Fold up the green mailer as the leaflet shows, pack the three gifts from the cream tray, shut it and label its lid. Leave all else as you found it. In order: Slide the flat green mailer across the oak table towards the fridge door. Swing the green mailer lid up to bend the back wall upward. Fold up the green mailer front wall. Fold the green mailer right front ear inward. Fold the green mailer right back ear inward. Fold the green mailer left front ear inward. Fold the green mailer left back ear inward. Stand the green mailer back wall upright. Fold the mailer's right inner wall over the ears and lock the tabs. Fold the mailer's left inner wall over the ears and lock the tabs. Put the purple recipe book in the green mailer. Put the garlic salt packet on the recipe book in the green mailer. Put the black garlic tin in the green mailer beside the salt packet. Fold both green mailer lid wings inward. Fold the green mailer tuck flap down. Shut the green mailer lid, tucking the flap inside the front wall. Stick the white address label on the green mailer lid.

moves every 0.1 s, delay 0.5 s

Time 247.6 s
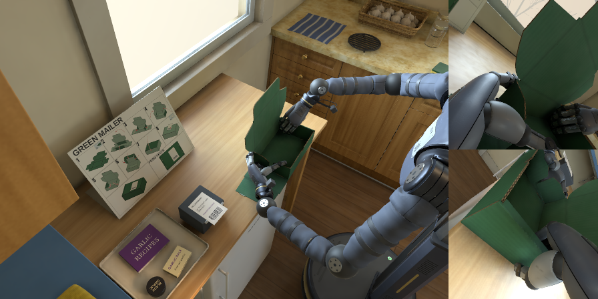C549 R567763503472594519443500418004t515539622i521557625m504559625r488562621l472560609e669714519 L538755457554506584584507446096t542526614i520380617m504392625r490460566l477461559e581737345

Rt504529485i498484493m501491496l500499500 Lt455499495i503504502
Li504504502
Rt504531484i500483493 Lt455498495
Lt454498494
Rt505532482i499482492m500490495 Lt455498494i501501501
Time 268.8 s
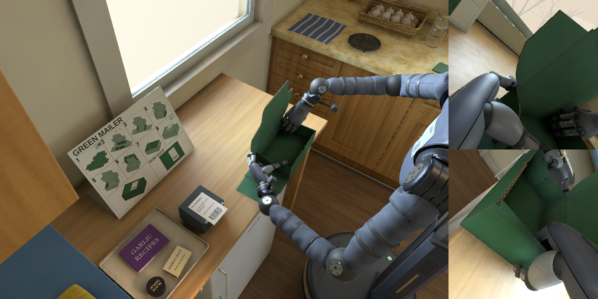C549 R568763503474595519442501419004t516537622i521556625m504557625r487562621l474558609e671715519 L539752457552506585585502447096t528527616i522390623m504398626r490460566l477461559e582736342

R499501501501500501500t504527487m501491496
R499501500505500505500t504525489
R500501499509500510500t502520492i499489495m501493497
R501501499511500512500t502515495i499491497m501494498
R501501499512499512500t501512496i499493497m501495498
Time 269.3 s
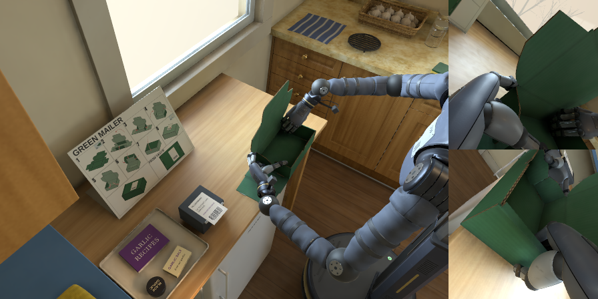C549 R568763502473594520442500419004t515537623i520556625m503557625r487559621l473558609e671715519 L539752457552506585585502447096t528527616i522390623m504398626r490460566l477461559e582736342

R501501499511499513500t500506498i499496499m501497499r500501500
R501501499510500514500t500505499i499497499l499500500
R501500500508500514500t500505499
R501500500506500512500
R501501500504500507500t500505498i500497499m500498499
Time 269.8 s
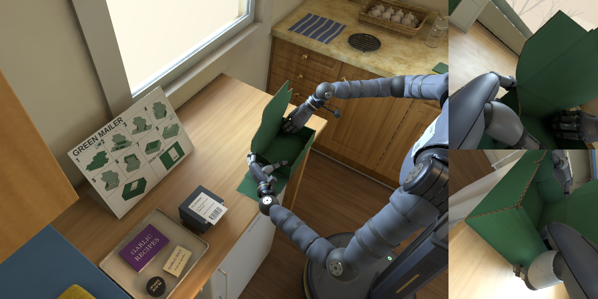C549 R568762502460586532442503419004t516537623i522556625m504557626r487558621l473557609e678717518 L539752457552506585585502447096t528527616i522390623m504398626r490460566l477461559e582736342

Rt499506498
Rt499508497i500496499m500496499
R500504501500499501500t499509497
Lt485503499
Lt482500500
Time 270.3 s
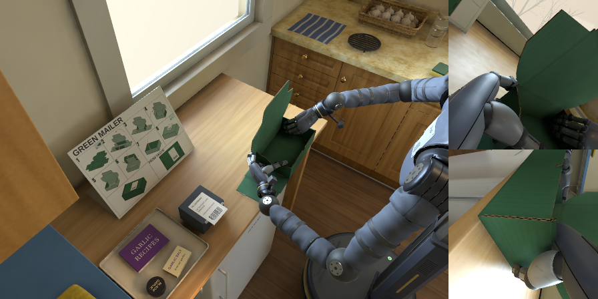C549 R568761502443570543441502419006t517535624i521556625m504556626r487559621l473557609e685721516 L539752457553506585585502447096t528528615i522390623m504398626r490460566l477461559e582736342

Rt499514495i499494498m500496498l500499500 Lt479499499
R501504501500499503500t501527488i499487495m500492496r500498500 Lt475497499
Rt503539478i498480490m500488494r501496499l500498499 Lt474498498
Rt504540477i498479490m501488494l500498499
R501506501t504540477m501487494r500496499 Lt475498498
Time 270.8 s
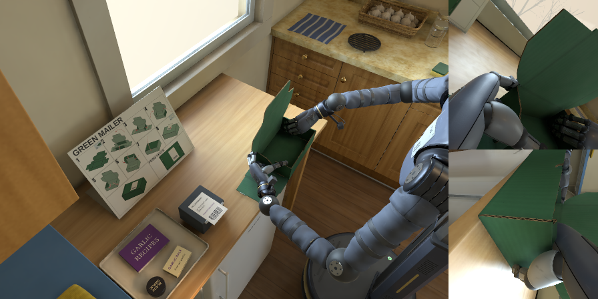C549 R568761502443570543442502419005t517535624i521555625m504556626r487559621l473557609e685721516 L539752457553506585585502447096t528528616i522391623m504398626r490460566l477461559e581736342

R501507501501499502500r500497499
R501509501501499503500l501499500
R501511501501499504500
R501515501502499504500
R502518501502499504500i496479489m501487493r500497499
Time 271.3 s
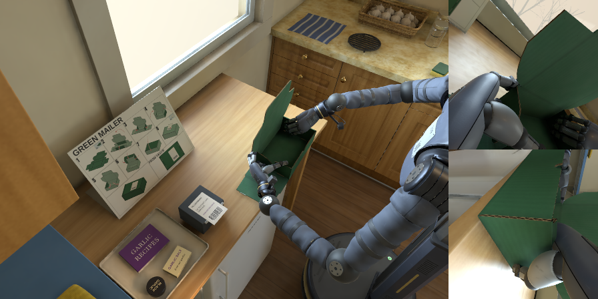C549 R568761502442569543441501419003t517536623i523554625m504555626r488557620l472556609e686721516 L539752457553506585585502447096t524528616i522391623m504398626r490460566l477461559e581735342

R502522501503498504500
R502527501503498505500
R502530501
R503530502
Lt484503497
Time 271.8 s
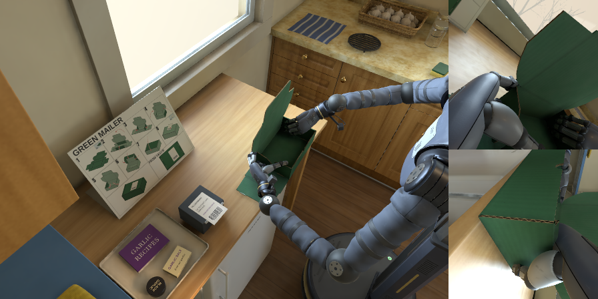C549 R568761502441568544441501419003t517536624i523553625m504555626r488556620l473556609e686721515 L539752457553506585585501447096t523527616i521390623m504398626r490460566l477461559e581735342

R503529502 Lt485502498
Lt486500499
R503530502
R503533502505497507500 Lt483500499
R502536502505496507500 Lt481500499
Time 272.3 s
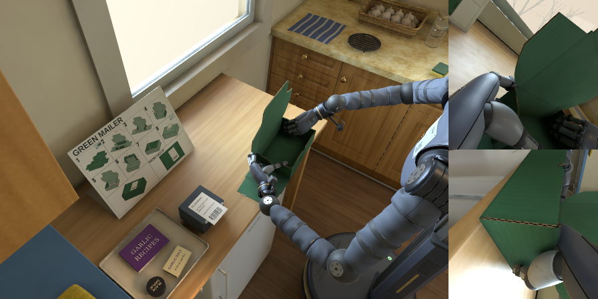C549 R567762502442569543440500420003t516535624i522553625m503555626r487556621l473556609e685721515 L539752456553506585585501447096t523527616i521390623m504398626r490460566l477461559e581735342

R503539503 Lt480500499
R503541504
R504542504
hold
hold
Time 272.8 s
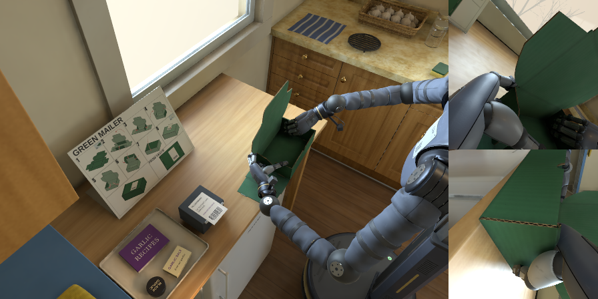C549 R567762501441569543441500419003t516535624i522552625m503554626r487556620l473556609e685721516 L540752456553506585585502447096t525527616i521390623m504398626r490460566l477461559e581735342

R504534504506497504500t503531486i498486493m501492495l500499500
R504526504505497503500t501510497i499496498m500498499r500499500
R503518505504498503500t500499500i499501500m500501500r500501500l500501500
R503510505503498503500t501498500i498502500m500502500r500503500l500503500 Lt480502497
R501503505501498503500t501496500i500503500m500503500r500504500l500505500 Lt476502496
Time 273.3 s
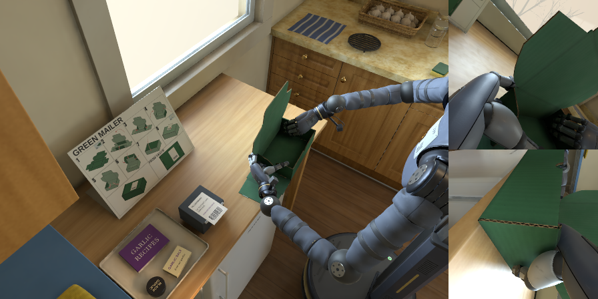C549 R567762501440569541441498419003t516534624i522552624m503554625r487556620l473556609e684720516 L540752456552506585585502447096t524527616i521391623m504398626r490460566l477461559e581735342

R500497504500499502500t501496500i500504500m500505500r500505500l500506500 Lt472500495
R501494504499499501500t500489500i499514500m500515500r500513501l500513500 L500507502t470499496
R501493503498499500500t499492500i499516499m501517499l499512500
R499496501498499498500i499516499m501512499l500510500 L500509499t470495498
R497498500498500497500i497510498m501503499l500505500 Lt473494499
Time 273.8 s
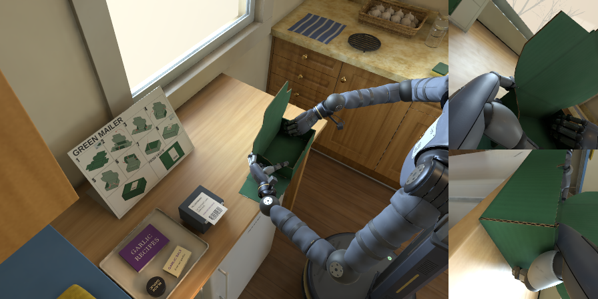C549 R567762501443571541443501418009t516532624i523556625m503557626r487558620l473558609e684719517 L539752457553506585585501447096t525530615i522392623m504398626r490460566l477461559e581735341

R497500500498500498500i497505499m500498500r500501500l500502500 Lt474494499
Ri498501500m500497500 Lt474494499
R499501501i500495501 L500509500t472493499
Ri501493501m500497500 Lt471493498
Ri501494501
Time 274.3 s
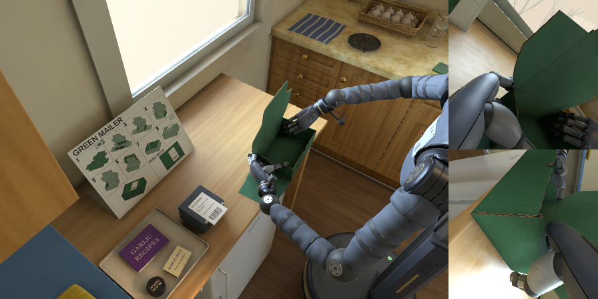C549 R568759502445574539443501418037t515523624i522576624m504574625r487571621l473573609e684717519 L539751457553506585585500447096t521532614i521392623m504398626r490460566l477461559e581735341

Ri501496501
R498503502i501496501
R498503503i501496500
hold
Rm500501500
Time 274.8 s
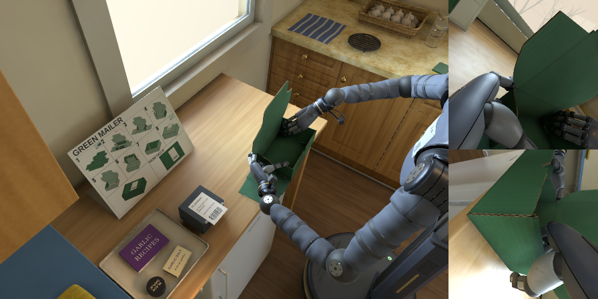C549 R568759502445574538443500418034t515522624i520573625m504571625r487571621l473573609e683716519 L540751457553506585585500447096t520531614i521392623m504398626r490460566l477461559e581735341

hold
hold
R498505500498499496500t500504501i499498500m500495500r500495500l500495500
R498509500496499493500
R497509500495499492500t500504500m500495500r500495500l500495500
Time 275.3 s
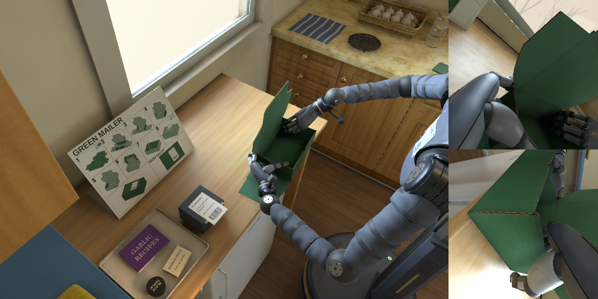C549 R568759502445574538443500417033t515522624i522571626m504570625r487571621l473573609e683716519 L540751457553506585585500447096t519530615i521392623m504398626r490460566l477461559e581735341

R498508501495500492500t500506500m500501500r500495500l500495500
R498504502496500494500t500506500m500501500r500495500l500495500
R499503501r500498500l500495500
R499503501499500498500t500505500r500501500l500495500
Rt500505500l500495500
R498501502501500500500t500505500l500495500
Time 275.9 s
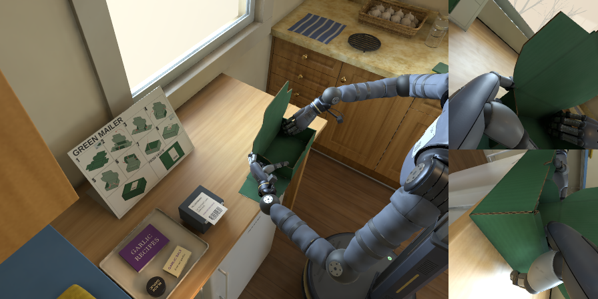C549 R568762502451581533444500417026t515526625i521569626m504567626r487566621l473568609e679715520 L540751457553506585585500447096t519530615i521392623m504398626r490460566l477461559e580735341

R498501501502500501500t500505500l500501500
Rt500501499i500498499m500499499r500499500l500503500
R498501501501500500500t501517493i500489497m500495498r500497499
Rt503531484i500481494m500490496r501495498
R498501501t505540477i499476492m501488496r501494498
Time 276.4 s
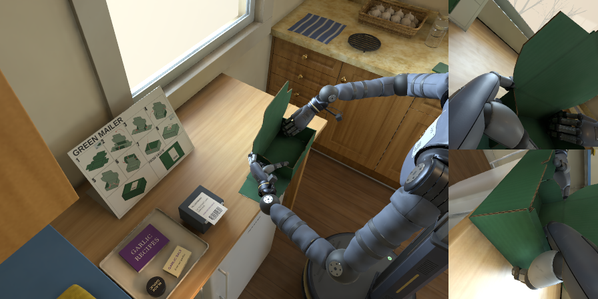C549 R568763502455584530445501417019t515534625i521569626m504568626r487566622l472561609e678715520 L540751457553506585585500447096t519530615i521392623m504398626r490460566l477461559e580735341

R498500498i499483493l500499500
R498500497499500500500t505534480
R497499497498500498500i500483493r500496499l500498499
R496498498497500496500m500493497l500499500
R496498497498500498500t506534479
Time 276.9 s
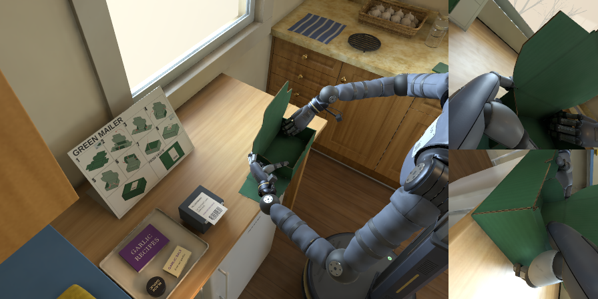C549 R568763503455583533444503417004t515542622i521561624m504562623r488563621l472564609e678715520 L540751457553506585585500447096t519530615i521392623m504398626r490460566l477461559e580735341

R497499497500500501500
R498499497502500503500
R498500496502500504500
hold
hold
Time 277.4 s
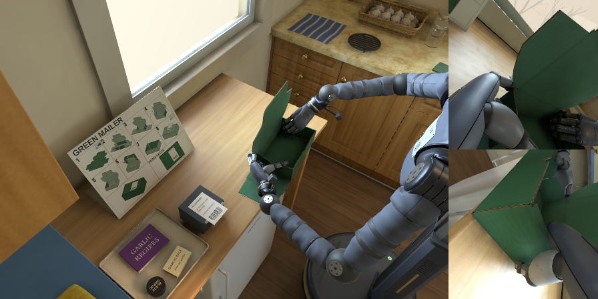C549 R568763503458585531444503417003t515543622i521561624m505562623r488562621l473563609e677714520 L540751457553506585585500447096t519529615i521392623m504398626r490460566l477461559e580735341

hold
R497499497497500498500t506533480i499484494m500492497r500495498
R496499497496500495500
R496499497498499497500
R497499497500499501500
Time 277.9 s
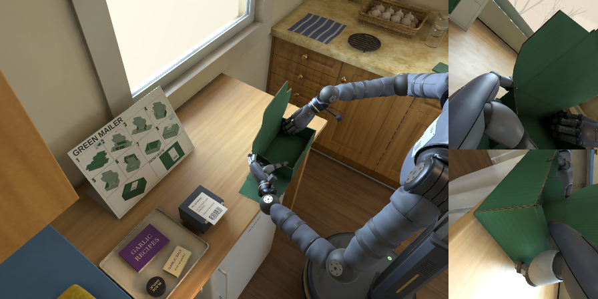C549 R568763503454582534444503417003t516543622i521561624m504562623r488563621l472563610e679715520 L539751457553506585585500447096t519529615i521392623m504398626r490460566l477461559e581735341

R499500497501500504500
R499500496502500504500
R498500496501500503500
hold
R497499497
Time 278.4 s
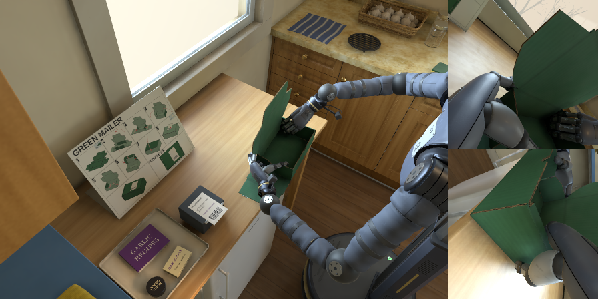C549 R568763503457585531445503417003t516543622i522561624m504562623r487562620l472563610e677714520 L539751457553506585585500447096t519529615i521392623m504398626r490460566l477461559e581735341

hold
R497499497500500501500t505530483i498486495m500493497r501496499
R498500497504500505500t504523489i499490497m500495498r501497499l500500499
R498501496507500509500t503518492i499493498m500496498
R499501496507500512500t502514494i500495498m500497498r500497499
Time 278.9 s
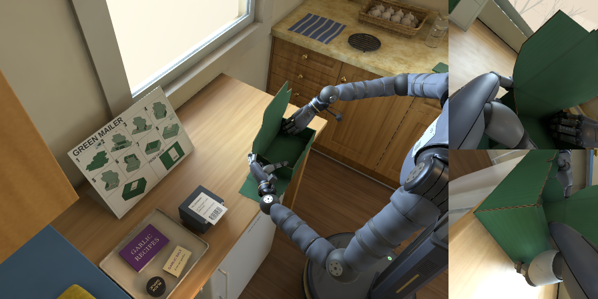C549 R568763503454582533445503417003t516543622i522561624m504562624r487562621l472563610e679715520 L539751457553506585585500447096t519529615i521392623m504398626r490460566l477461559e580735341

R499501496506499513500t501513495i499496499m500498499r500499500 Lt494501499
R500503497504499509500t500512495i500498499m500499499 Lt496501499
R500505498t498511496i499500500 Lt496500500
Lt496498500
Rt497511496 Lt494497501
Rt497512496i501498500m500499500 Lt491498501
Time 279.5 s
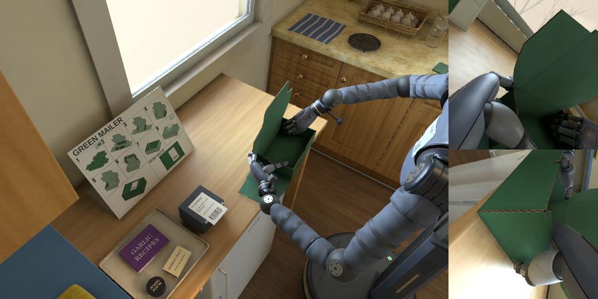C549 R568762503445573540444503417005t518540623i521560624m504561623r488561620l472563609e683717518 L540751457553506585585500447096t518529615i522392624m504398626r490460566l477461559e581735341

Lt485499501
R500506498t496512496 Lt480500501
R500509498501499505500i500499500m500498500 Lt475498500
R500512499501499506500 Lt472497500
R501516499502499505500 Lt471496498
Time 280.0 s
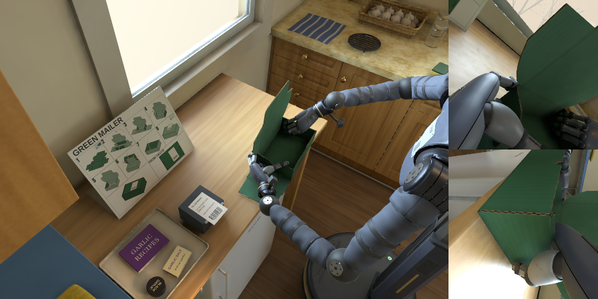C549 R568761502443571541444502417006t518539624i520561624m504561623r488561621l472563609e684718518 L540753457553507585585502447096t530531613i522392624m504398626r490460566l477461559e582736342

R501520499503499505500t499515495i500497499m500501501 Lt472495498
R502525499503499505500 Lt472496497
R502529499504499506500 Lt472497496
R502534499505499506500t499515494 Lt474498496
R502537500505499506500 Lt475498497
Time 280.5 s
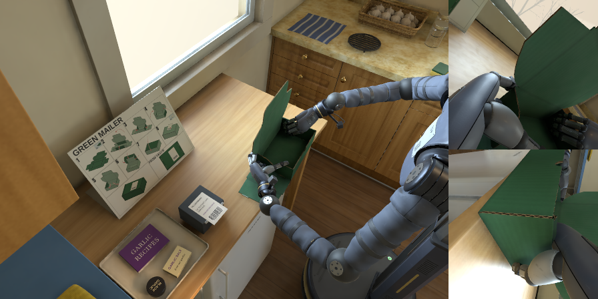C549 R567761502441569541443500418007t518538625i521560625m504560623r488561621l472563609e685719517 L540752457553506585585502447096t524528616i521392623m504398626r490460566l477461559e581735342

R502537501
hold
hold
hold
R503531502505497506500 L499509503500500503500
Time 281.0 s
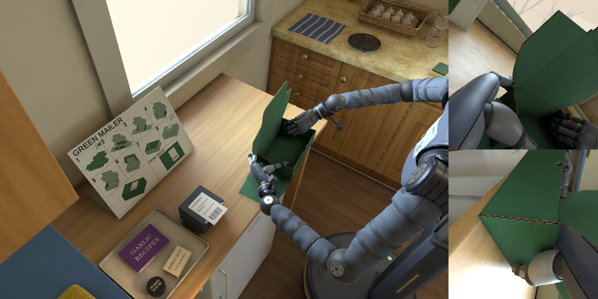C549 R567762502442569543441500419008t516536625i521558624m504561624r488561621l472563609e684720516 L540751456553506585585500447096t519527616i520391623m504398626r490460566l477461559e581735342

R502526502505496506500 L499508503499500501500
R502520503505496506500 L500507502
R501516503504497506500 L500507502500501501500t485502497
R501515502 L500507502t489502497
R501515502503497507500 Lt492501498
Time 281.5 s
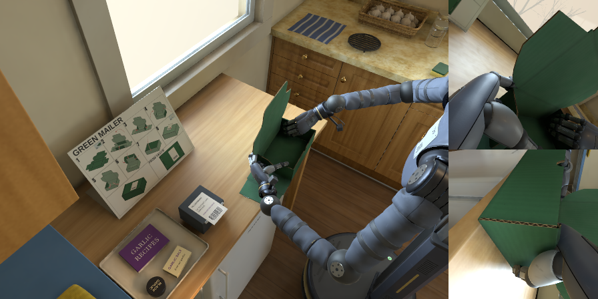C549 R567762501442570542441499419008t515536625i521557624m504561624r488561621l472563609e684720516 L540751456553506585585500447096t519527616i520391623m504398626r490460566l477461559e581735341

hold
R501515501 L500506502501500502500t490498500
Lt488498500
R501514501t501520493i499497499m500499500
R501509501501496503500t503532485i499490496m500495498r500498500
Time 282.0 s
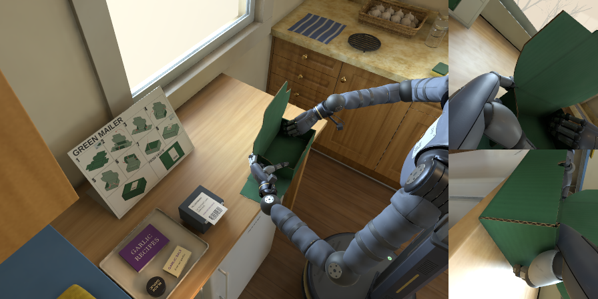C549 R567762501442570543442501419008t515537624i521558624m504561624r488561621l472563609e684720517 L540751456553507584585496447096t518529615i522392623m504398626r490460566l477461559e579734339

R500503501501494501500t505542476i499484493m501492497r500497499l500499500
R499501501499494499500m501493497r500497499
R499500500497496498500t506541475i499483492m501493497r500497499 Lt490500500
R499499500497497499500i499482492m500492497l500499500 Lt489498501
R499499500498498500500t505540476 Lt488496502
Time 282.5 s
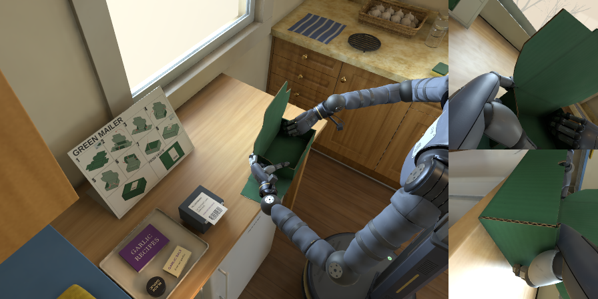C549 R567762502442570543442502419007t516538624i521558624m504561624r488561621l472563609e684719517 L540752456553507584585497447096t519529615i522392623m504398626r490460566l477461559e580734340

Lt487500498
Rl500499500 L499504500t485503497
L498504501t484503496
R500501500500501502500 L498505502501501502500t485500498
R500501500500502502500 L497505503501502502500t486500498
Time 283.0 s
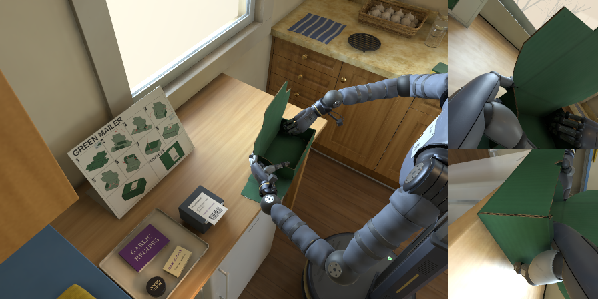C549 R568762502445574538446503416003t516541624i519558624m504560624r488560620l473561609e682715520 L540752457553507584585497447096t521527617i522392623m504398626r490460566l477461559e580734340

R500500500500502501500 L496505503501503502500
R500500500499502501500 L495505504501503502500t487496501
R500501501499503501500 L495505504501503501500t488496501
R500501501500503501500 L496501504501503501500t498499500
R501500500500502501500 L498500502t502502499
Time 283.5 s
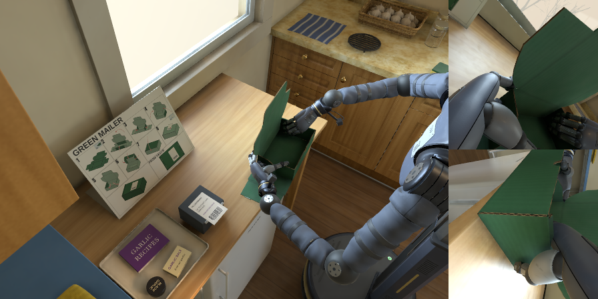C549 R568762502445574539445503416003t515541624i519559624m504560624r488560621l473561609e683716519 L540752457554507584584497446096t519530615i522392624m504398626r490460566l477461559e579734341

L499500501t503503498
Lt502503498
Lt501502499
hold
hold
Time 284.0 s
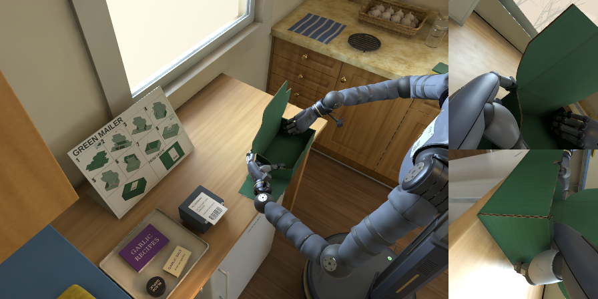C549 R568762502446573541442502419003t515541624i519559624m504560624r488560621l472561609e683717519 L538753459558507581581498442096t507527615i522392624m504398626r490460566l477461559e577734345

hold
R501500499t506539476i501480491r500496499l499499500 L501500499
L502500498
R501500499
L501500499
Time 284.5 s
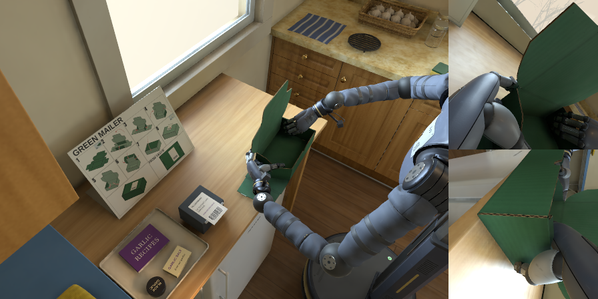C549 R568762502446574541441502419003t515541624i519559624m504560624r488560621l472561609e683717518 L538753459558507581581499442096t509530614i522392624m504398626r490460566l477461559e577734345

Ri500481491r501496499l500498500
hold
hold
R501500499502499502500t504539476i496482492l500499500
R501502499503498503500
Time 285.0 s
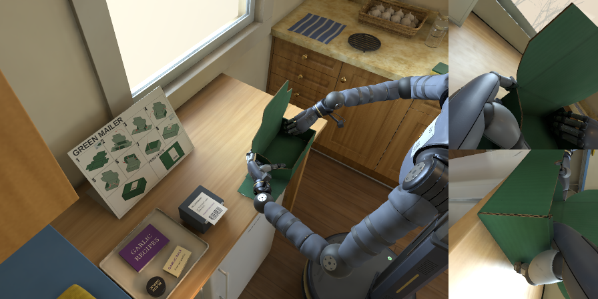C549 R568762502446574541441502419003t516541624i520559624m504560624r487560621l472560609e684717518 L538753459558507581581499442096t509530614i522392624m504398626r490460566l477461559e577734344

R501503500503498503500
R501506501504499503500
R502509501504500503500i498481491r500496499l501499500
R502511502503500503500
R502514502503501503500
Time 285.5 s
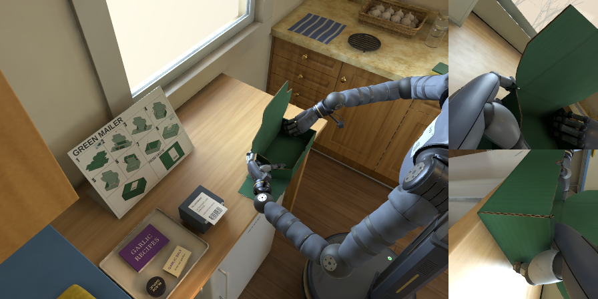C549 R568762502444571542442503418003t517541624i523558624m504560624r488560621l472560609e684718518 L538753459558507581581499442096t509530614i522392624m504398626r490460566l477461559e577734344

R503516503504501504500t505540475i498482492
R503516503
R503518503504499504500
hold
hold
